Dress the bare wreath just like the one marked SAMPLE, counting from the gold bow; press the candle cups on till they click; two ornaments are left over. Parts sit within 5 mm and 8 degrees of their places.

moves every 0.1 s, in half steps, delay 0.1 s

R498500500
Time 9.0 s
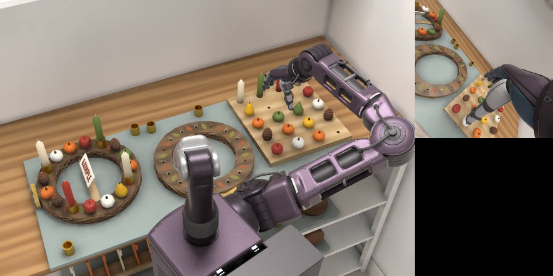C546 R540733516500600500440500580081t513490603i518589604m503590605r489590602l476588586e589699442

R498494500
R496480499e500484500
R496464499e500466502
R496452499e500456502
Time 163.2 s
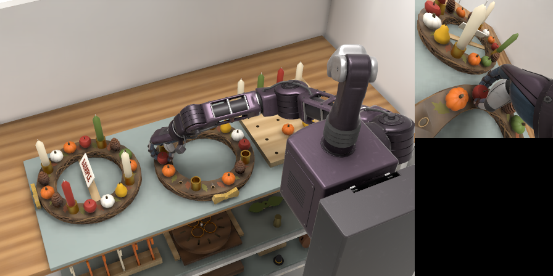C546 R461785511499600500407499537027t512519604i519558605m506559605r492536547l482535542e549734514

Rt500496500i500504500m500504500
Rt500493500i499508500m500508500r500500501l500500501
Rt500493500i500507500r500497503l500498504
Rt500496500r500498505l500499503
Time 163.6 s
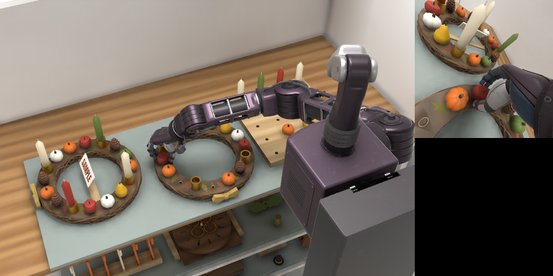C546 R461786511500600500407499537039t512514604i520565605m505565606r492536547l482535543e550734514

Ri500501500m500501500r500499503l501498505
R502488498r500500502
R502470498r500500502l501499503
R516452507500504500500
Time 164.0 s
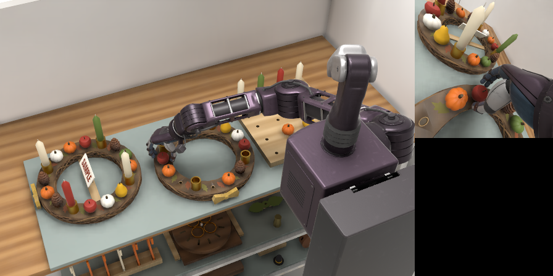C546 R461784511500600500407500537044t512511604i520567605m505567606r492534552l482533548e550733514

R543444520500510500500r500500502l500500501
R574452532500516500500r500500502l500500501
R593474543500518500500
R603492546500520498500
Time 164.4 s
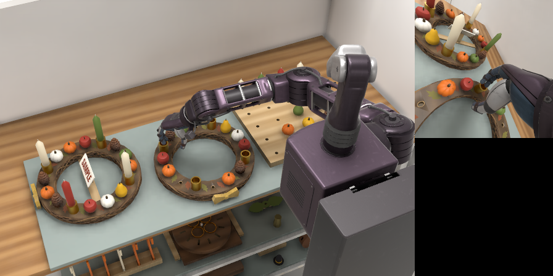C546 R471774516499600500410499544044t512511604i520567605m505567606r492533554l482533549e557728520

R605500548500520498500r500500501
R605500548500522498500
R605500548500522498500
R605500548500524500500
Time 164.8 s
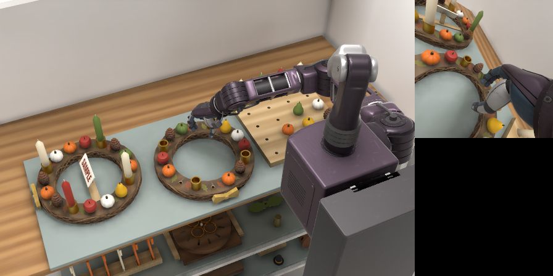C546 R493774527499600501418499557044t512511604i520567605m505567606r492533555l482533550e576727528

R603502546500524500500e593484511
R603502546500524498500e593476507
R603500548500526498500e592484499
R603500548498526498500
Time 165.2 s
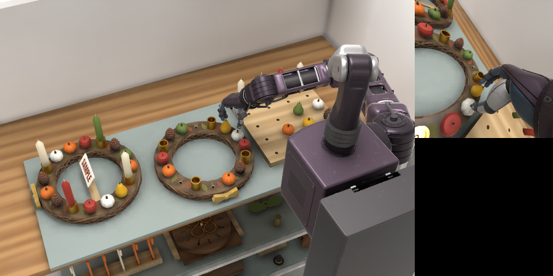C546 R514774537499600501429499570044t512511604i520567605m505567606r492533555l482533550e596725531

R603498548500526498500
R603500546500524500500
R603500546500526500500
R603500546500524498500
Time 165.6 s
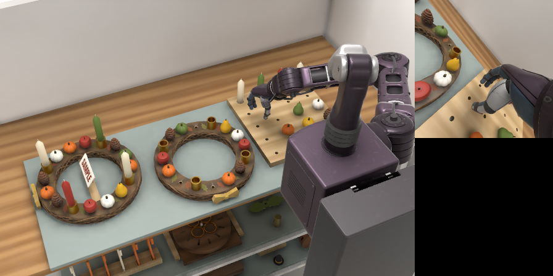C546 R535774548499600500443499582044t512511604i520567605m505567606r492533555l482533550e615723529

R601498548500524498500
R601498548500524500500
R601500546500524500500
R603500546500522500500
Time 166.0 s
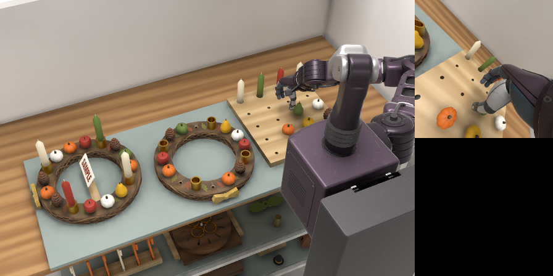C546 R556774558499600500458499591044t512511604i520567605m505567606r492533555l482533550e630721523

R603502546500520498500
R595516545500518498500
R582540539500518500500
R558556529502514500500
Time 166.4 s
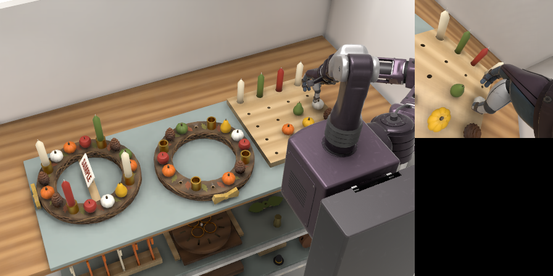C546 R576777568500600500470500596044t512511604i520567605m505567606r492533555l482533550e642719515

R531556514502510500500
R510546503
R500532498
R498518498
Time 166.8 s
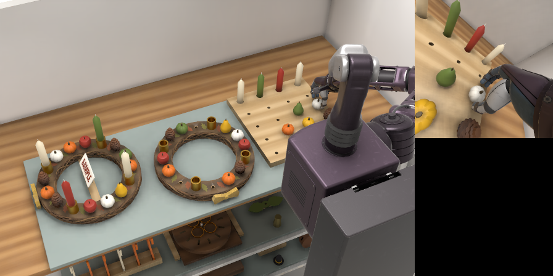C546 R583787572499600500476500597044t512511604i520567605m505567606r492533555l482533550e643723514

hold
hold
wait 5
R496498498
hold
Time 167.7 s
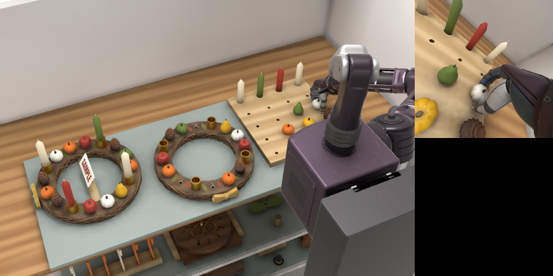C546 R583789572499600500476499597044t512511604i520567605m505567606r492533555l482533550e643724514

hold
hold
R498500496t500505500i500495500m500495500
hold
R498500496t500505500i500495500m500495500
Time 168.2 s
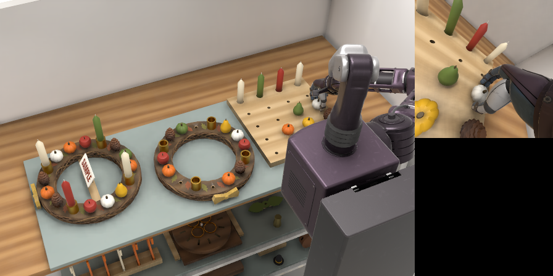C546 R582789571499600500476499597042t512512604i520566605m505566606r492533555l482533550e643724514

Rt500504500i500495500m500494500
Rt500504500i500496500
Rt501503500i500499500m500498499
Rt501514497i500495498m500494497r500501498l500501499
